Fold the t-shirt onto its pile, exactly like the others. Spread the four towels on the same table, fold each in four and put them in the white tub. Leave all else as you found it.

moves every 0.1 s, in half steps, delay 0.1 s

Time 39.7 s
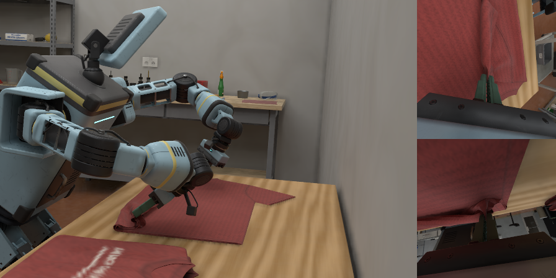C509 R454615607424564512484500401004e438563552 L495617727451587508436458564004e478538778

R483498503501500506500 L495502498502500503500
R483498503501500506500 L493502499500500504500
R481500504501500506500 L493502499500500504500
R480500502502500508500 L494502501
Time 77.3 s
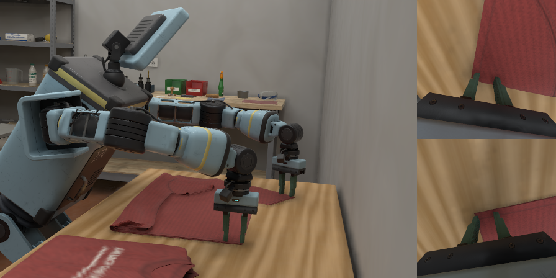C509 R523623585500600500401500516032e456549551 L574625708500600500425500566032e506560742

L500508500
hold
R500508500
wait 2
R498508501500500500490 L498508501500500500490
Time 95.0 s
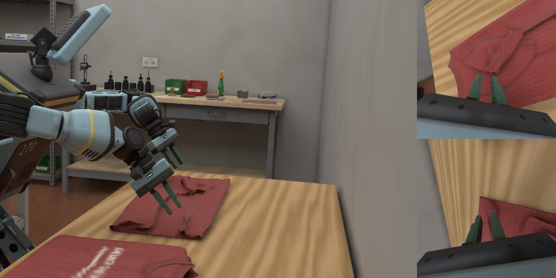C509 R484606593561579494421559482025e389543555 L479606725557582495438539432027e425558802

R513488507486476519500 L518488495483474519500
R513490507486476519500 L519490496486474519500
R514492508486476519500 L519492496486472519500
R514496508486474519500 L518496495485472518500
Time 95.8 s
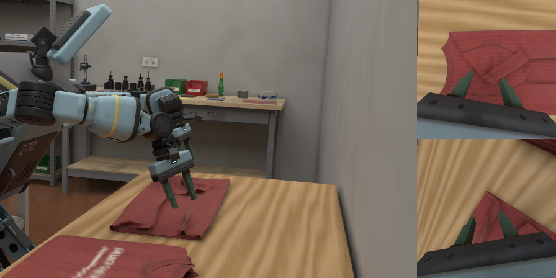C509 R489602597537593496423528442050e401538567 L487603723534594496468507405060e432556793

R513504507495474516500 L523500492496466514500
R514502508498474517500 L523502492496466514500
R513504507498472517500 L523502492494468515500
R515506506495472516500 L524504489495468516500
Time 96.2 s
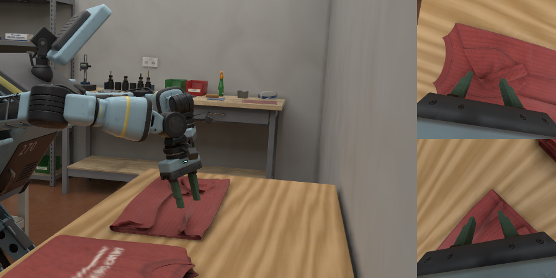C509 R492603598525597500434517427050e406540573 L492603721523597501493502400060e436556785

R515506506495472516500 L525504488497468515500
R515506506495472516500 L527504487496468514500
R513508507495474516500 L529504486496468514500
R513508507497476515500 L526504485496470514500
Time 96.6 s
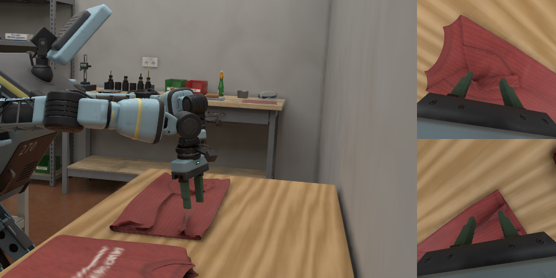C509 R495604599512599501450507414050e414544582 L498604719511599502518500402060e441556776

R512508505498478513500 L523506487495472512500
R511506503496482509500 L518504492498478508500
R506504503497488506500 L512502493498486505500
R503502501499494503500 L507500496499494503500
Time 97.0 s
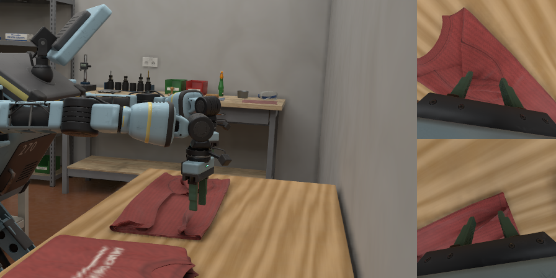C509 R498606601502600500465501406050e420549595 L503605716501600500538500408060e444557766

hold
hold
hold
hold
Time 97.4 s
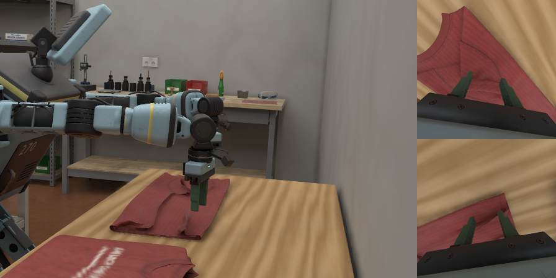C509 R498606601501600500467500405050e421550598 L503605715500600500541500409060e444557764

hold
R502508499500498500500 L500510500
R501516497 L501520502
R503524496499496503500 L502526503e499506503
R503528494498494501500 L499530503e497508506
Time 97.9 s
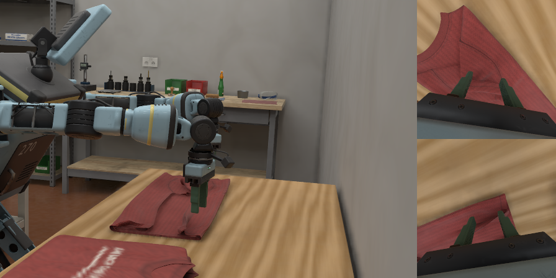C509 R498608600500600500468500405050e421551598 L504607716500600500541500409060e444558765

R502530495500494500500 L497532504e498512505
R500528491500494500500 L495532503
R499528494500492500500 L494530501
R499526494500494500500 L493528499
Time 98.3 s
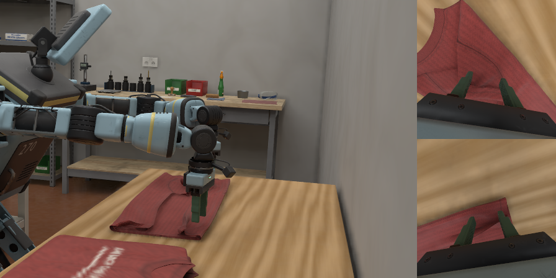C509 R499614599500600500473500404050e422555600 L503614716500600500541500409060e444560766

R494522494500496500500 L486526496
R489520497 L480522493
R484514495 L474514490
R478508498 L470508487
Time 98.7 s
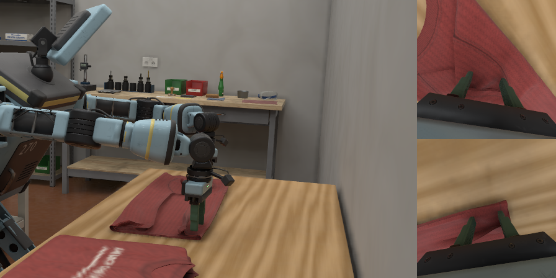C509 R497619598500600500476500403050e421557597 L500620716500600500541500409060e443563768

R475504500 L470504487
R471502502 L470502487
R470500503 L469500485
R470500503 L469500485
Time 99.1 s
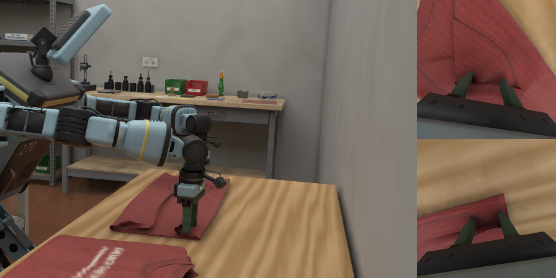C509 R492621598500600500476500403050e417554587 L493621713500600500541500409060e442564771

R470500503 L469500485
R470500503e484482472 L469500485
R471500502 L467500486e498496508
R471500502 L467500486e498494508
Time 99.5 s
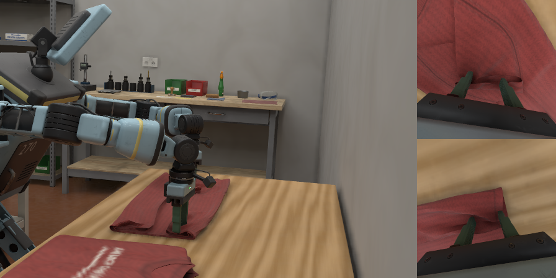C509 R485621599500600500476500403050e413550579 L486621710500600500541500409060e441565773

R471502502 L468500484
R473500501 L467500482
R473500501 L468500484
R474500503 L470500487
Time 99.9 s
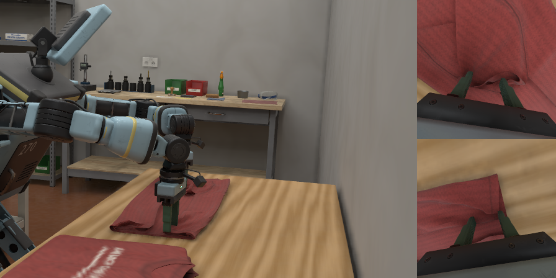C509 R479621599500600500476500403050e409548574 L479621706500600500541500409060e441565774

R477498504500502500500 L473500492500502500500
R481496504500504500500 L478498498500504500500
R484486504501506502500 L481490504500508500500
R483476507501506502500 L483480507500510500500
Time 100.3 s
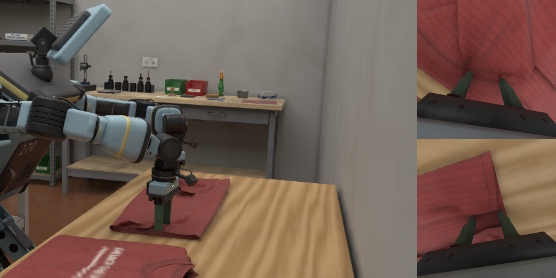C509 R474621600500600500474500403050e406547570 L473621704500600500539500408060e441565775

R485468511500506500500 L487472510500512500500
R488464511500508500500 L490470510500512500500
R486466512500508500500 L494472510500512500500
R486472512500508500500 L496474509501514502500
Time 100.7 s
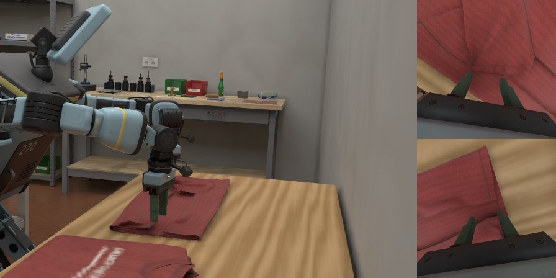C509 R471614602500600500469500405050e403543568 L470615706501600500531500405060e440563778

R487474514500508500500 L500476512501514502500
R485476515501508502500 L502478512500516500500
R485476518501508502500 L503478514500516500500
R486478519500508500500 L504478516500516500500
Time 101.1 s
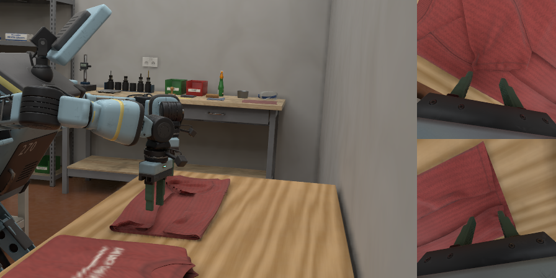C509 R468608605500600500464500407050e402540567 L470610709500600500520500402060e439560780

R485478522500508500500e497480504 L506480519500516500500e495484512
R486480524500508500500 L509480520500516500500e495484512
R487482526500508500500 L509480520500516500500e496488509
R486482524500508500500 L512482521500516500500e493490513
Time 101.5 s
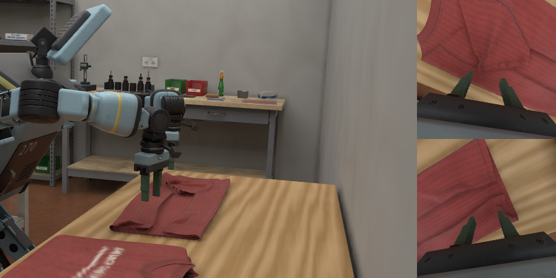C509 R464603610500600500458500409050e401536568 L471605713500600500508500400060e438557782

R486484524500506500500 L514482522500514500500
R488486523501506502500 L513486520500512500500
R490490519501506502500 L511490515500510500500
R494492515 L509492511500508500500
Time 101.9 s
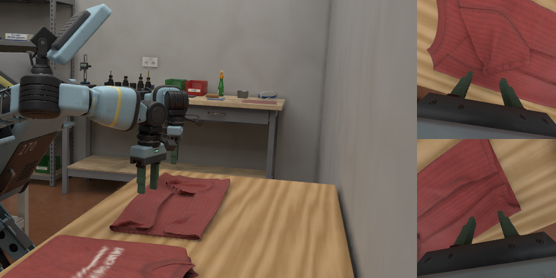C509 R461600615500600500453500412050e401534569 L474601717500600500497500400060e437556785

hold
R499500503
hold
L500500500
hold
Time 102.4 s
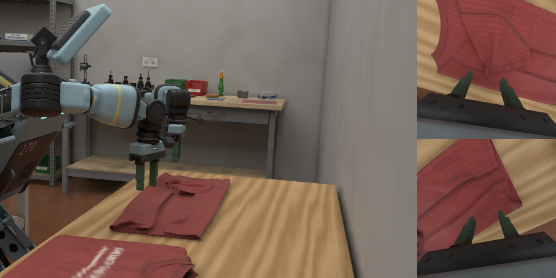C509 R461599617499600500452500412050e401533569 L475600719500600500493500400060e436555785

B502497500
B505493499
B509487499
B512482498
B515477498
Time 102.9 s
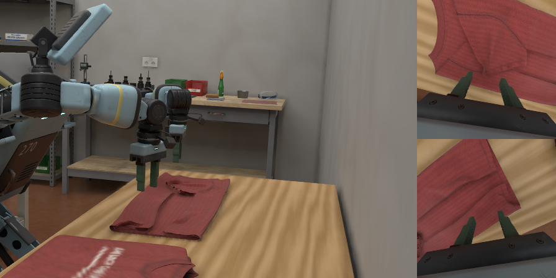C509 R462598614500600500452500413050e403533566 L477600716500600499493499400060e438555782

B517474498
B519471497
B521468497
B523465497
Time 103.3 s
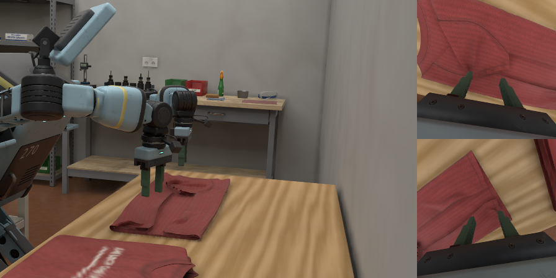C509 R467599600499600500451500413050e407533553 L482600702500600500492500400060e444555769

B524464497
B524464497
L500500500 B523465497
B522467497
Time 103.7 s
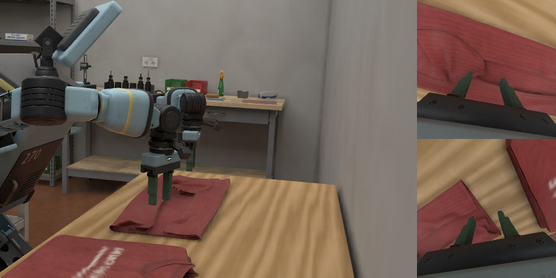C509 R474599581499600500450500413050e414533535 L490600683500600500491500400060e453555750

B521468497
B520470497
B517474497
B514478498
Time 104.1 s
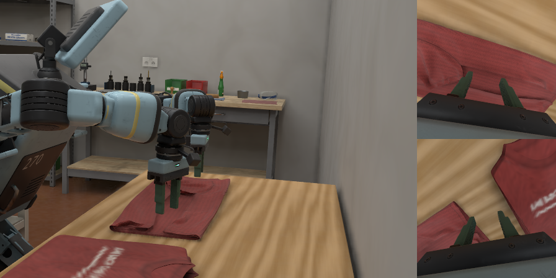C509 R480599564499600500449500414050e419533518 L497600666500600500490500400060e460555733

B511483499
B508488499
B505493499
hold
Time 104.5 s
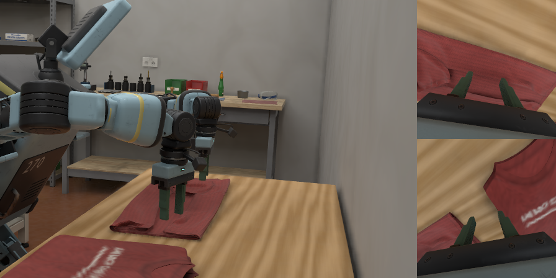C509 R483599555499600500449500414050e422533509 L501600656500600500490500401060e464555724

hold
R482498512500496500495 L502500487500500500485
R465500524502494499500 L506500469
R453502531502490499500 L506500453502502499500
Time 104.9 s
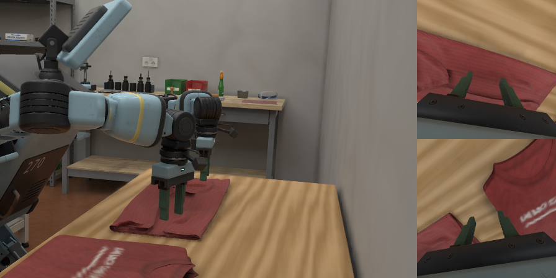C509 R481599556499600500450500413049e422533508 L501600655500600500490500401056e465555722

R442502539502488499500 L508502445504504500500
R437500547502486499500 L509502438
R436502550503486501500e491486496 L507502434502502499500
R441504549504486500500 L506504433502502499500
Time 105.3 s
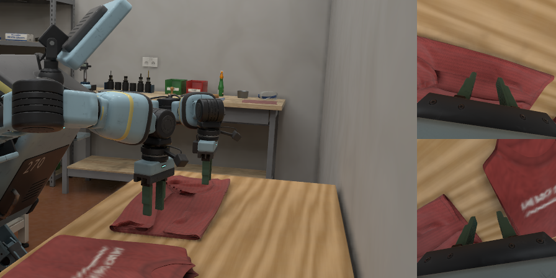C509 R469599564501600501458501409045e419532506 L503600642500600502488502401045e470555711

R445504549504484500500 L504506434502502499500
R451504548503484501500 L501506433502502499500e509494438
R457506547502486499500 L499506432502504499500
R465506547503486498500 L495506434503504498500
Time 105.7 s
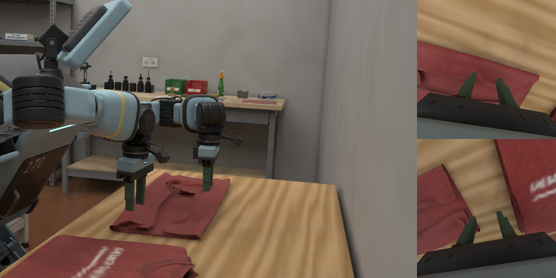C509 R457600575501600504468504405045e420530507 L504602628500600503486503401045e472555696

R468508545504486500500 L492510433
R474512544504490500500 L492512433503500498500
R479518544504494500500 L491518434504500500500
R482522545504494500500e524502530 L490522432
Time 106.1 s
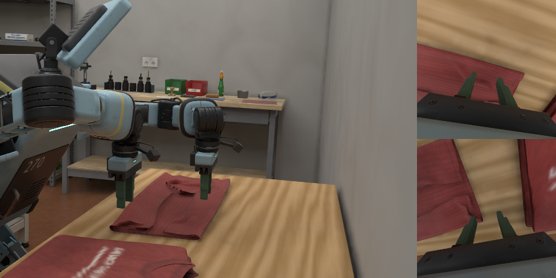C509 R450602585501600506478506403045e424530511 L502604613501600506485506401045e472555681

R483526544504494500500 L490526432502500499500e489504431
R488526539503494498500 L491528439503500498500
R492526534503494498500 L492524445503500498500
R495522528 L493522458
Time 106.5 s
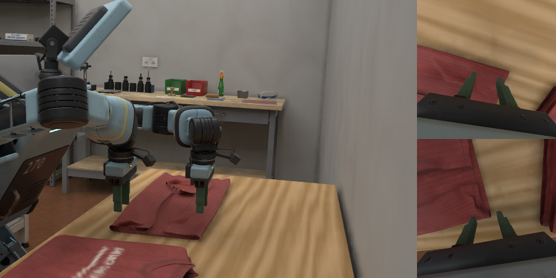C509 R447607595502600509482509402045e429531518 L500609598501600509485509402045e470556665

R499514519503498501500 L495514471
R500508509 L497508486
R499502503500498500500
L500500500
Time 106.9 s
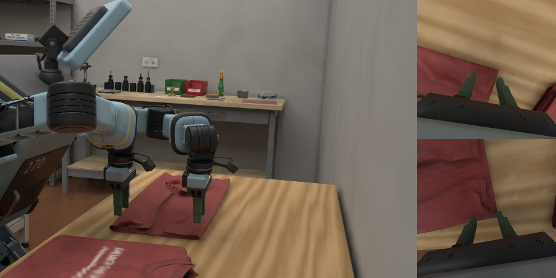C509 R446611599501599511484511402045e432534521 L498613591502599510485510402045e467558657

hold
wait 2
R502500499
L501500497
hold
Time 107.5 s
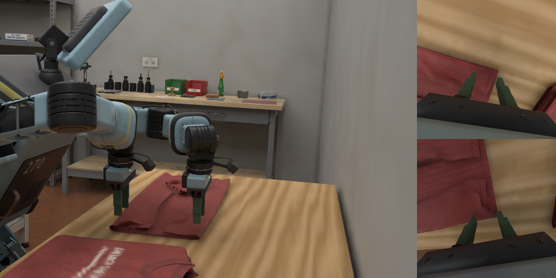C509 R446611599501599510485510402045e432534521 L498613591502600510485510402045e467558657

hold
hold
R499506498 L497506499
R501514497 L495512498
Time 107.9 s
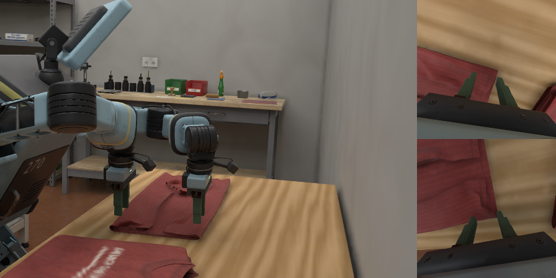C509 R446611599501599510485510402045e432534521 L498613591502600510485510402045e467558657

R501522497 L490522499503500501500
R501528497 L487528498
R500530496 L486530496
R500528496 L488528495
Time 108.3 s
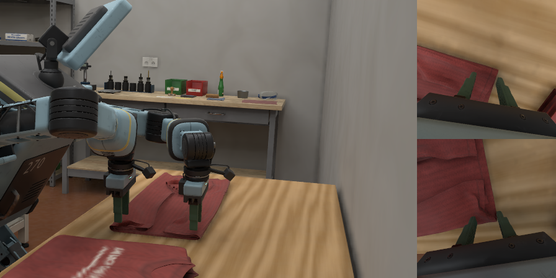C509 R446616598501599510485510402045e433536521 L496618590501599511485511402045e467561656

R501522497 L489522497
R502514499e502502499 L492514498
R500506500e501496502 L497506499
hold
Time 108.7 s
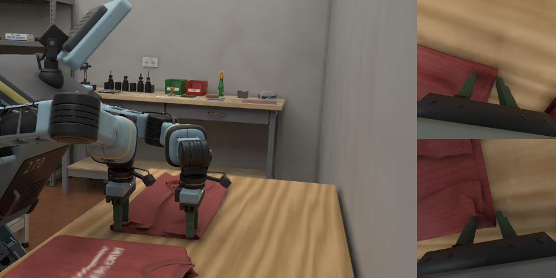C509 R447620598501599510485510402045e434539521 L494622590501599511485511402045e466563656

hold
L500500500
hold
R500502500 L501502502
R500504500 L501506502
R500506500 L500508500
R500506500 L500506500
